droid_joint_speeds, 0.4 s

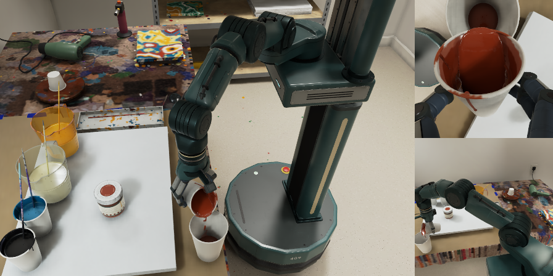R joints -32 -22 61 54 2 63 28, 440 441 945, -1 3 -100, 91 42 0, 53, tips 0 -36 122, 10 33 123, -10 31 123. Torso joints 739. Camera 477 958 1624, -9 -72 -69, -99 12 1

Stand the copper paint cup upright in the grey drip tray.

[0.41, -0.23, -0.14, 0.41, 0.70, -0.45, -0.58, 0.64, 0.000, 0.000, 0.000, 0.000, 0.000, 0.000, 0.000, 0.000, 0.000, 0.000]
